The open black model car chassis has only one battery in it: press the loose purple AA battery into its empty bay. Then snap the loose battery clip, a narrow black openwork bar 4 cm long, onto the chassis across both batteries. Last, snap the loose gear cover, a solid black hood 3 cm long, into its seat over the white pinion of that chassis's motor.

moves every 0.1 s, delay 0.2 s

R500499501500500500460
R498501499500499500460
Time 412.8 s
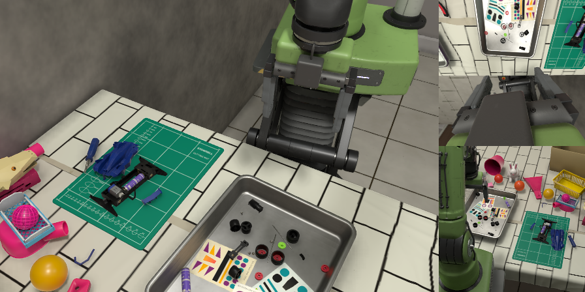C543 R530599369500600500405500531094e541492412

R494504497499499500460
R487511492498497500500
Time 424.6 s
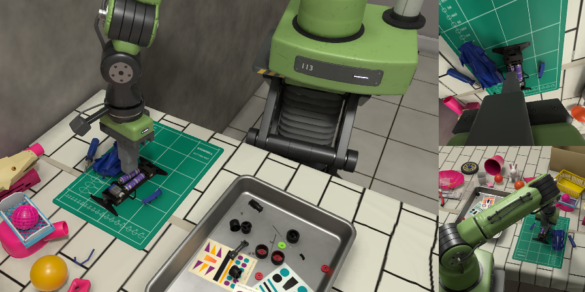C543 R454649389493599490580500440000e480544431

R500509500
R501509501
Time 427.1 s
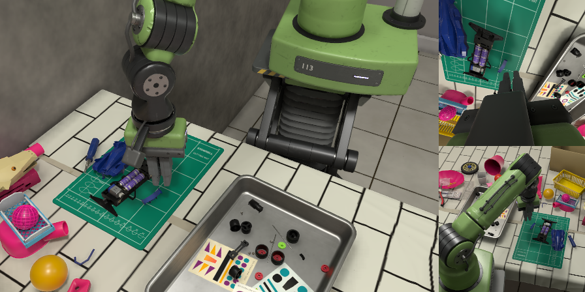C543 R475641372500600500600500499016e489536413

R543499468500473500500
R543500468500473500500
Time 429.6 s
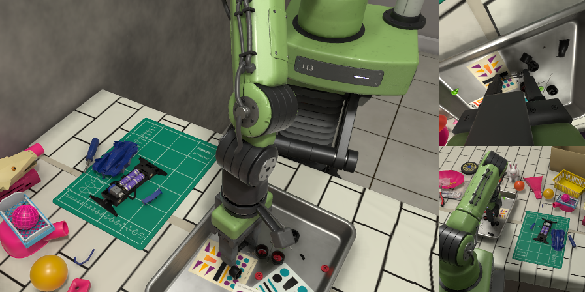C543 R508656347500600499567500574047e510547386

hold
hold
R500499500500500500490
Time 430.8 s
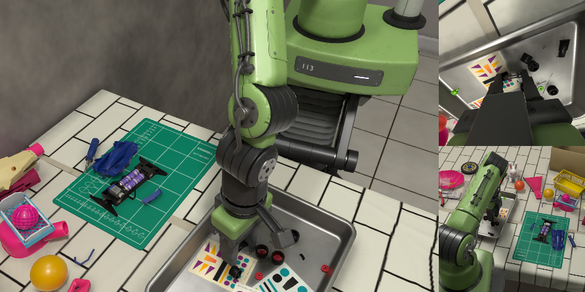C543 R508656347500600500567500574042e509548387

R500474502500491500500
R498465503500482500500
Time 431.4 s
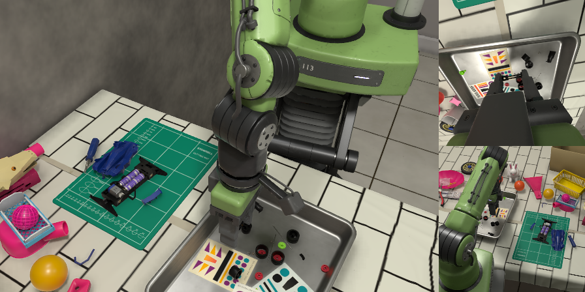C543 R505642349500600499543501590042e509536390

R456499533500470500500
R455500533500470500500
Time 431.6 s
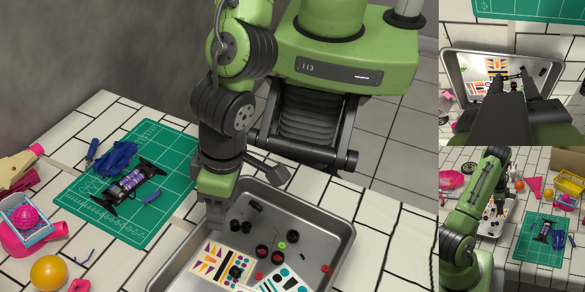C543 R497639355500600500521500598042e507532394

R455500533500470500500
R456500533500470500500
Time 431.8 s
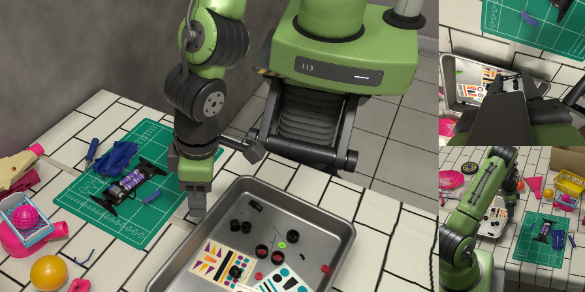C543 R488639362500600500500500600042e503530398

R456500534500470500500
R456500533500470500500
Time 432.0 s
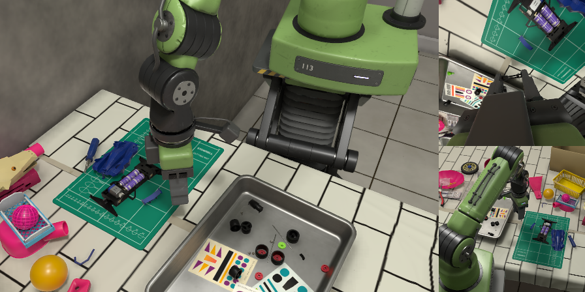C543 R479639368500600500478500598042e500530402

R457502532500470500500
R461506529500470500500
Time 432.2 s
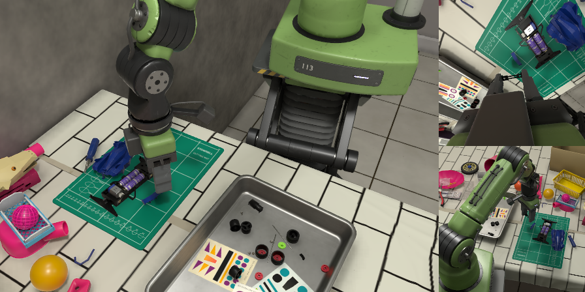C543 R469640375500600500458500591042e497530406

R473515521499473500500
R485523512499478500500
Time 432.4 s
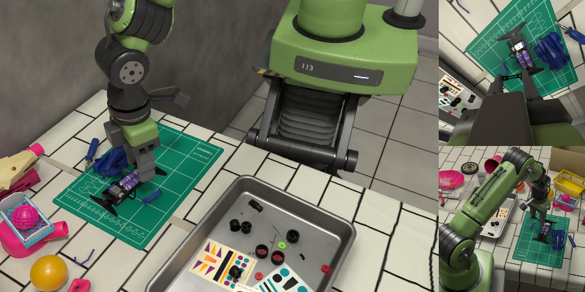C543 R460640382500600500440500580042e494532409

R494522505500486501500
R499515502
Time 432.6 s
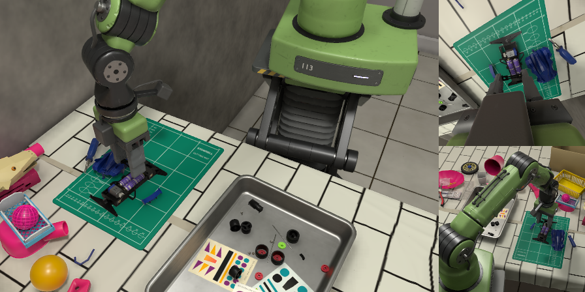C543 R455644386501600500426501567042e491535411

R501507500
hold
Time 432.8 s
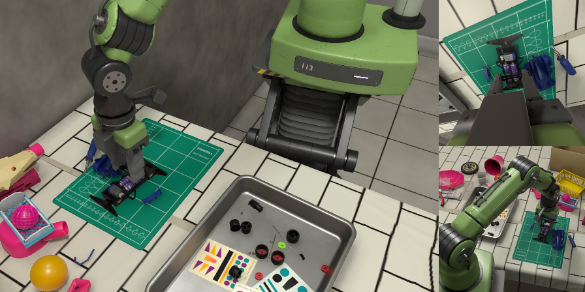C543 R454649386500600500420500561042e489540410

hold
hold
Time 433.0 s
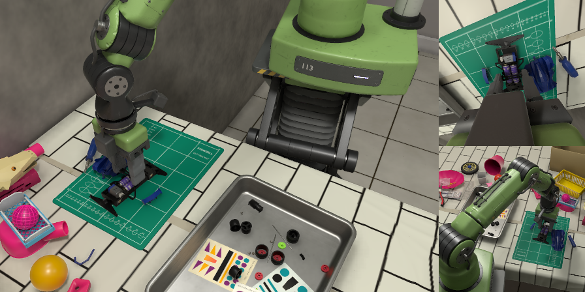C543 R454650386500600500420500561042e489542410

hold
R502502500
R502505500
R501507500
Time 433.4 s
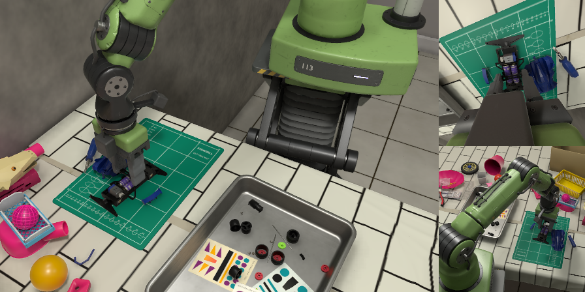C543 R454650386500600500421500561042e489542410

R500507500500501500500
R501508500
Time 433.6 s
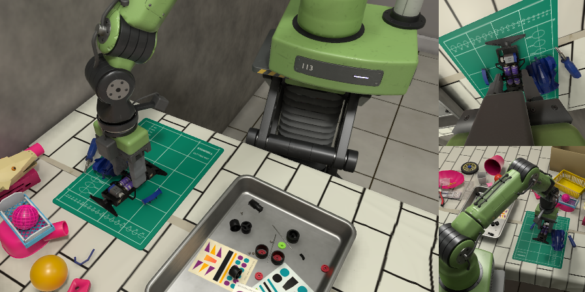C543 R455652386500600500421500561042e489543410

R501508501
R501509501
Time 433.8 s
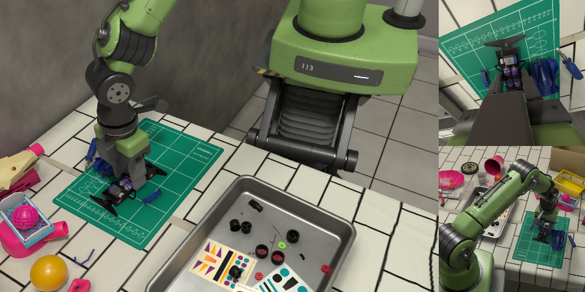C543 R454653386500600500421500561042e489544409

hold
hold
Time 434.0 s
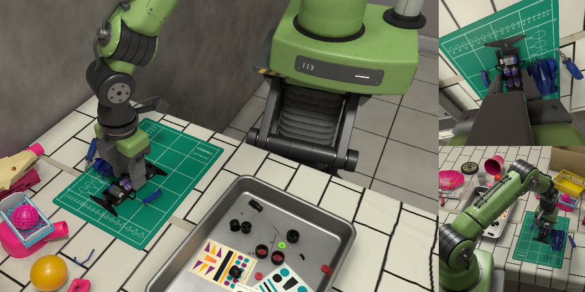C543 R454653386499600500421500561042e489544409

R501506501
R501503501
R501500501
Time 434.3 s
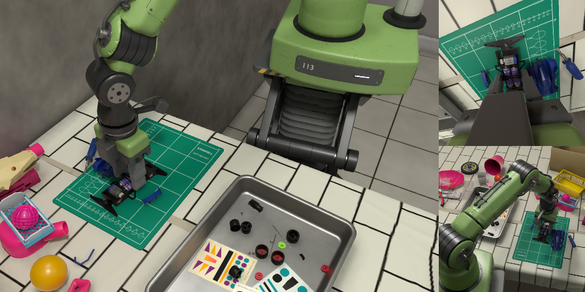C543 R454653386499600500421500561042e489545409

R501498501
hold
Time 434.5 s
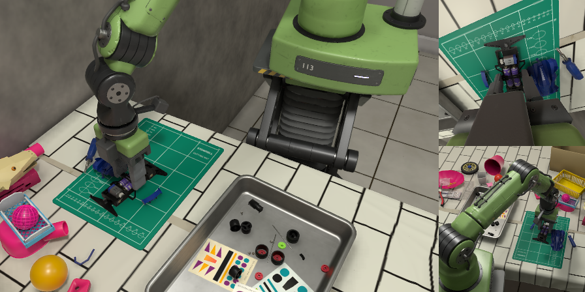C543 R454653386500600500421500561042e489544409

R501498501500500500510
R501498501500500500505
